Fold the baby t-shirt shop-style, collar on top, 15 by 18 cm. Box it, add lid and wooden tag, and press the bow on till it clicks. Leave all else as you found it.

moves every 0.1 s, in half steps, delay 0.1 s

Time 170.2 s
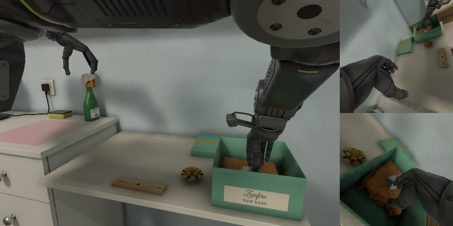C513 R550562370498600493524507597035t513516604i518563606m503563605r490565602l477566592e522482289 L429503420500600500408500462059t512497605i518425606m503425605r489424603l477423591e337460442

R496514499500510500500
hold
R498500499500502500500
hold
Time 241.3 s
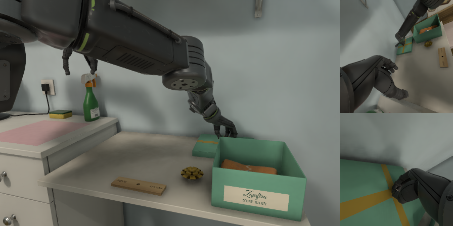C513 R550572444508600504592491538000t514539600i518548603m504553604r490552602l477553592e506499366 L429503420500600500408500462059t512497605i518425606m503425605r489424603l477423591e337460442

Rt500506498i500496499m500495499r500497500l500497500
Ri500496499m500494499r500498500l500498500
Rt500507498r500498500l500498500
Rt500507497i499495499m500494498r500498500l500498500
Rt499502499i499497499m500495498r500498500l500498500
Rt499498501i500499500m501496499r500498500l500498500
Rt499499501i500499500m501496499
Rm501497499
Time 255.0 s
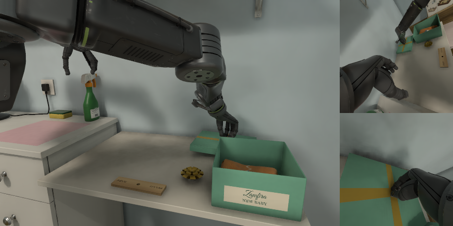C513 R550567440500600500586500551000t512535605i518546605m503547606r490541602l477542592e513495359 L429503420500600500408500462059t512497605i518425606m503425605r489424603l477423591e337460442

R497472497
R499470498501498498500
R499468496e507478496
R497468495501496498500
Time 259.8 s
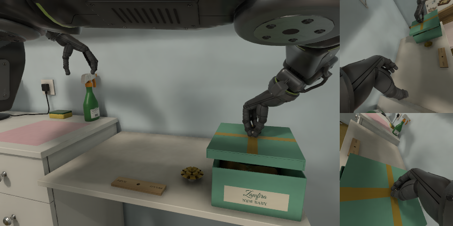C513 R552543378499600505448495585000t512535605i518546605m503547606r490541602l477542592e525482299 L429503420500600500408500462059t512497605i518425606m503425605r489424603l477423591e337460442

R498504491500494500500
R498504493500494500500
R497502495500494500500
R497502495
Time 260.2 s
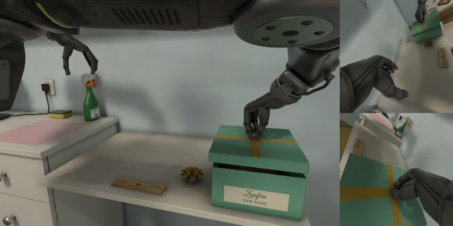C513 R552544377499600504445496583000t512535605i518546605m503547606r490541602l477542592e525482300 L429503420500600500408500462059t512497605i518425606m503425605r489424603l477423591e337460442

hold
hold
hold
hold
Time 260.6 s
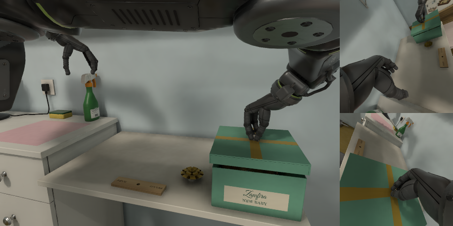C513 R552544377498600504443495582000t512535605i518546605m503547606r490541602l477542592e526483300 L429503420500600500408500462059t512497605i518425606m503425605r489424603l477423591e337460442

hold
hold
R496498501
hold
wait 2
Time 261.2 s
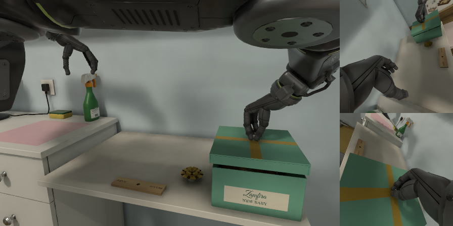C513 R552544377498600504444495582000t512535605i518546605m503547606r490541602l477542592e525483300 L429503420500600500408500462059t512497605i518425606m503425605r489424603l477423591e337460442

R498500499500496500500
R500502500
R500506500501496498500
R498508499
R498510499
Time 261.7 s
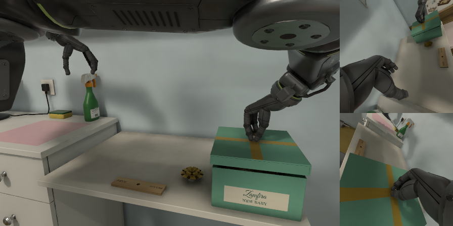C513 R552545377499600505442495581000t512535605i518546605m503547606r490541602l477542592e526483301 L429503420500600500408500462059t512497605i518425606m503425605r489424603l477423591e337460442

R496510499
R498508499e504496509
R498508499
R498506499
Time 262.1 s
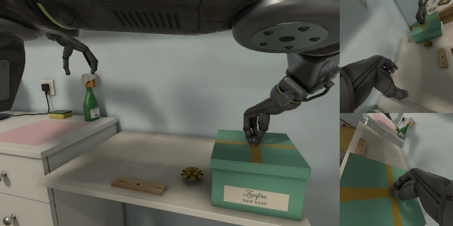C513 R552547377499600505442496581000t512535605i518546605m503547606r490541602l477542592e526483302 L429503420500600500408500462059t512497605i518425606m503425605r489424603l477423591e337460442

R496506499
hold
hold
hold
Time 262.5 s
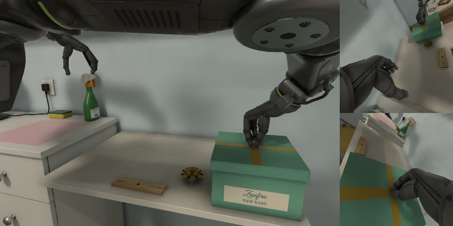C513 R552549377499600505442496581000t512535605i518546605m503547606r490541602l477542592e526483302 L429503420500600500408500462059t512497605i518425606m503425605r489424603l477423591e337460442

R498498499
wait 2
R498502499
R498508499
R496510499
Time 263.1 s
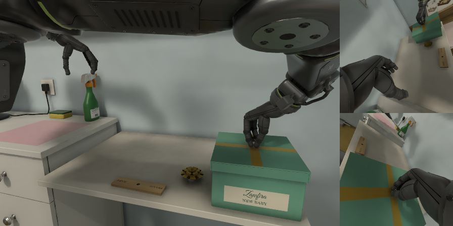C513 R553549377499600505442496581000t512535605i518546605m503547606r490541602l477542592e526483302 L429503420500600500408500462059t512497605i518425606m503425605r489424603l477423591e337460442

R496512499
R496510499
R496510499
R498508499
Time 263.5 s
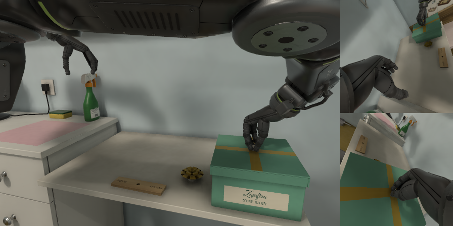C513 R552552377499600505442496581000t512535605i518546605m503547606r490541602l477542592e526484303 L429503420500600500408500462059t512497605i518425606m503425605r489424603l477423591e337460442

R498506499
hold
hold
R499504498
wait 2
R498502499
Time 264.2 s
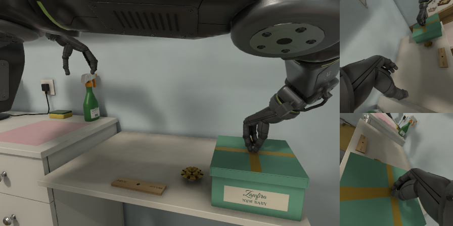C513 R552552377499600505442496581000t512536604i518546605m503547606r490541602l477542592e526484303 L429503420500600500408500462059t512497605i518425606m503425605r489424603l477423591e337460442

R498500499
R498498499t501502498i499498499m500499499r499503500l499503500
Rt501495500i500503500m500503500r499507500l501506500
Rt500491500i500506500m500505500r500508499l500511500
Rt500490501i500506500m500506500r501507499
Rt500490501i500506500r500507500l500506500
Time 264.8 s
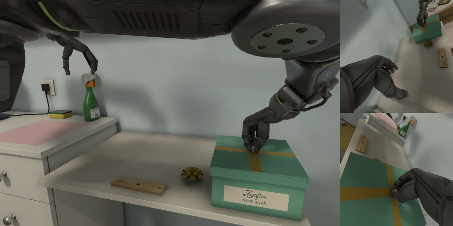C513 R552552377499600505442496581009t512530604i518551605m503552606r490549602l477551592e526484303 L429503420500600500408500462059t512497605i518425606m503425605r489424603l477423591e337460442

Rt500492501i500502500m500502500l500504500
R499500498t500493500
Rm500499500
hold
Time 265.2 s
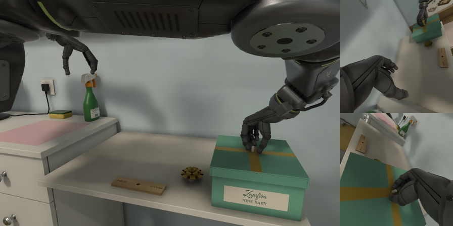C513 R552552377499600505442496581016t512525604i518554605m503554605r489553602l477555592e526484303 L429503420500600500408500462059t512497605i518425606m503425605r489424603l477423591e337460442

hold
R498492499m500501500r500501500
R498484499t501497501i500501500m500502500r500502500l500501500
R498476499t501499501
R496470499t500501500i500502500m500502500r500502500l500502500
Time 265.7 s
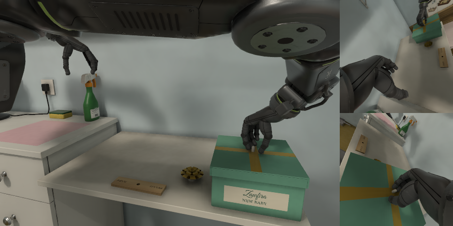C513 R553551377499600504442496581019t512522604i518553605m503554605r489554602l477556592e526484302 L429503420500600500408500462059t512497605i518425606m503425605r489424603l477423591e337460442

R494470498l500502500
R494470500t499500500i500503500m500502500r500502500l500503500
R494476500500504500500t500499500
R491480502499508502500t500498500i500503500m500503500r500503500l500503500
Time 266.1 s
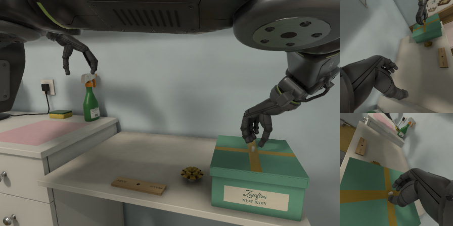C513 R552546377499600505442496581021t512522604i518556605m503556605r489557602l477558592e526482301 L429503420500600500408500462059t512497605i518425606m503425605r489424603l477423591e337460442

R476488506498518501500t500497500i500503500m500503500r500503500l500503500
R458490511498528499500t500498500
R433494517498534499500t500496500i500504500m500504500r500504500l500504500
R413494522498538499500t500498500i500502500m500502500r500502500l500502500
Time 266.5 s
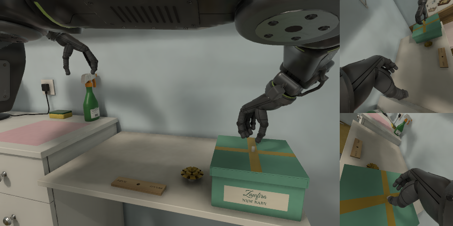C513 R549544378499600503449497586027t512520604i518559605m503559605r489559602l477561592e525482298 L429503420500600500408500462059t512497605i518425606m503425605r489424603l477423591e337460442

R396494524498540501500t500495500i500504500m500505500r500505500l500505500
R388494524499540502500t500498500i500502500m500502500r500502500l500502500
R388498522499540502500t500495500i500505500m500505500r500505500l500505500
R394502517499540502500t500498500i500502500m500502500r500501500l500501500
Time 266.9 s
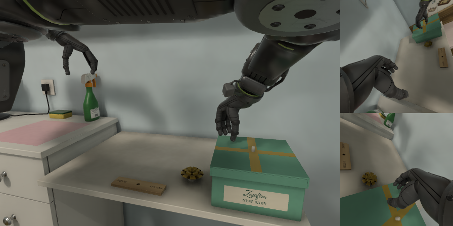C513 R534544381500600501470499596034t512516604i518563605m503563606r489564602l477566592e523481291 L429503420500600500408500462059t512497605i518425606m503425605r489424603l477423591e337460442

R398514510499538502500t500494500i500505500m500505500r500505500l500505500
R399528504500536500500t500498500i500502500m500501500r500502500l500501500
R401542500500536500500t500495500i500505500m500505500r500505500l500503500
R404550497500536500500t500498500i500502500m500502500r500502500
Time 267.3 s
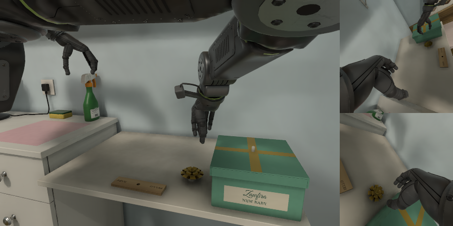C513 R516546384501600500493500600043t512512604i518567605m503567606r489568602l477570592e522481289 L429503420500600500408500462059t512497605i518425606m503425605r489424603l477423591e337460442

R408554496502536501500t501495500i500505500m500505500r500505500l500504500
R412554495502534501500t501498500i500501500m500502500r500502500e514524547
R421548495502530501500t500496500i500504500m501504500r500504500
R429542495502524501500t500497500
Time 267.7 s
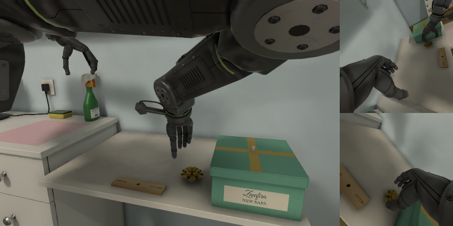C513 R500556383501600500514500599051t513508604i518571605m503571606r489572602l477573592e524485295 L429503420500600500408500462059t512497605i518425606m503425605r489424603l477423591e337460442

R435538495502518501500m500502500
R439536494499514502500
R443532495
R450530495500508500500
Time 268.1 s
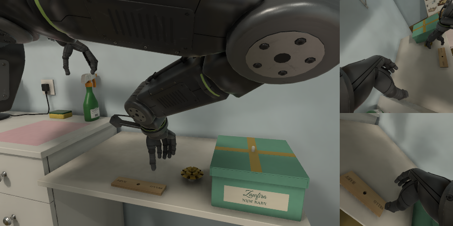C513 R488564382500600500526500596056t513505604i518574605m503574606r489574602l477573592e525492305 L429503420500600500408500462059t512497605i518425606m503425605r489424603l477423591e337460442

R455526496500506500500
R460524495500506500500
R464522494500506500500
R469518494
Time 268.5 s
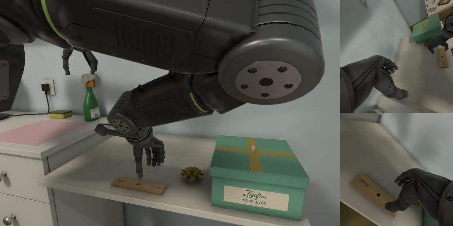C513 R481568382500600500530500595056t513505604i518574605m503574606r489574602l477573592e525496309 L429503420500600500408500462059t512497605i518425606m503425605r489424603l477423591e337460442

R474516495500504500500
R478514496
R486510496498502499500
hold
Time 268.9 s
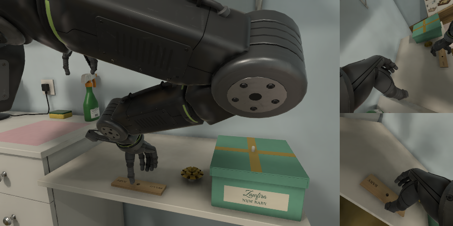C513 R477571381500600500532500595056t513505604i518574605m503574606r489574602l477573592e524501313 L429503420500600500408500462059t512497605i518425606m503425605r489424603l477423591e337460442

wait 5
R501500498
hold
hold
hold
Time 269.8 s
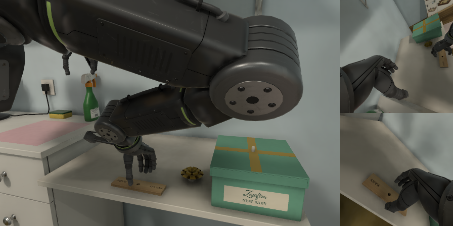C513 R476572381500600499533501595056t513505604i518574605m503574606r489574602l477573592e524501314 L429503420500600500408500462059t512497605i518425606m503425605r489424603l477423591e337460442

R498504499t500501500i500499500r500499500l500501500
R498508499i499500500
R499514498t500506500i500497500m500498500
R497518497t500502500i500498500r500498500l500499500
R497520497t500504500i500498500e498508506
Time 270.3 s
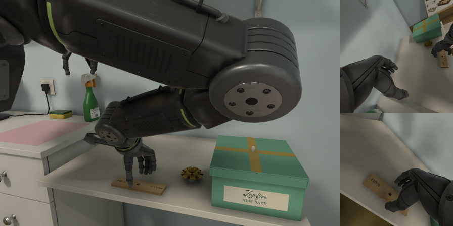C513 R476573381500600499533501594052t513508605i518572605m503573606r489573602l477574592e523503314 L429503420500600500408500462059t512497605i518425606m503425605r489424603l477423591e337460442

R497520497t500499500i500499500m500498500l500499500e498508506
R497516497e500504506
R498514499502500501500t500499500
R498508499
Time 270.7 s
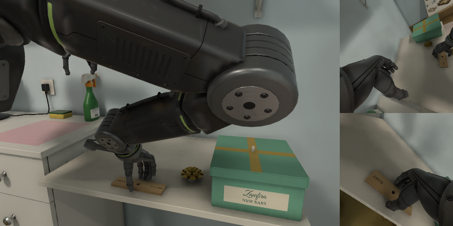C513 R476577380500600499533501595050t513508605i518571605m503571606r489572602l477573592e523504315 L429503420500600500408500462059t512497605i518425606m503425605r489424603l477423591e337460442

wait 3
R499500498
R499502498
hold
hold
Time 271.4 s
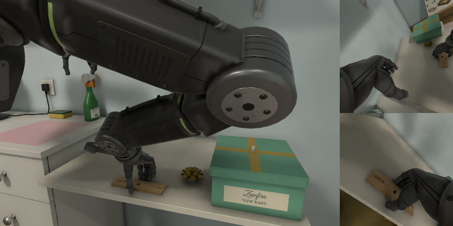C513 R475578380500600500533500595050t513508605i518571605m503571605r489572602l477573592e523504315 L429503420500600500408500462059t512497605i518425606m503425605r489424603l477423591e337460442

hold
Rt500505500i500495500m500495500r500495500l500496500
hold
Ri500495500r500495500l500496500
Rt500504500i500495500m500495500r500495500l500496500
Rt500504500i500495500m500495500r500495500l500496500
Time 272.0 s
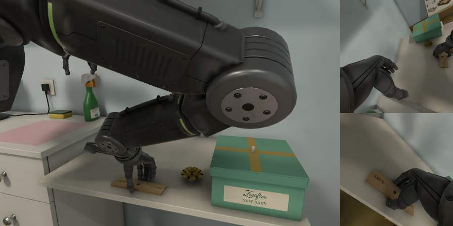C513 R475578380500600500533500595042t513512605i518566605m503568605r489567602l477569592e523504315 L429503420500600500408500462059t512497605i518425606m503425605r489424603l477423591e337460442

Rt500504500i500495500m500495500r500495500l500496500
Rt500499500i500499500m500495500r500495500l500496500
Rt500501500i500499500m500499500r500499500l500495500
Rt500507499i500497499r501499500
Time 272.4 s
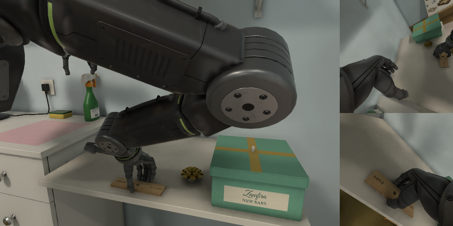C513 R475578380500600500533500595038t513513605i518564606m503563605r489562602l477564592e523504315 L429503420500600500408500462059t512497605i518425606m503425605r489424603l477423591e337460442

Rt500512498i500495499m500500499l500497500
Rm500499499
Ri500495500m500497500r500498499
Rl500499500
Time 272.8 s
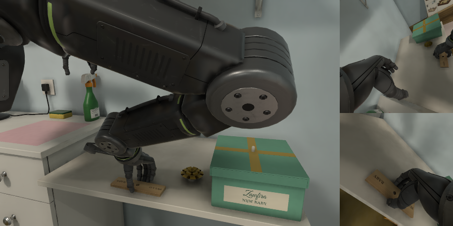C513 R475578380500600500533500595036t513515604i518563605m503564605r490563603l477560592e523504315 L429503420500600500408500462059t512497605i518425606m503425605r489424603l477423591e337460442

hold
Rr500499500
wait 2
R498498499
R498496499
R500492500
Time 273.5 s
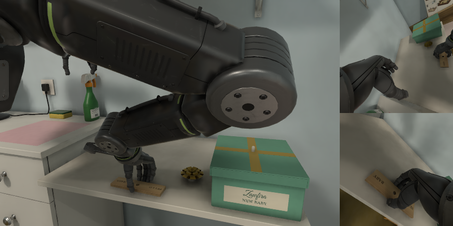C513 R475578380500600500533500595036t513515604i518563606m503563606r490562602l477559592e523504315 L429503420500600500408500462059t512497605i518425606m503425605r489424603l477423591e337460442

R502486501
R502484501
R502484501
hold
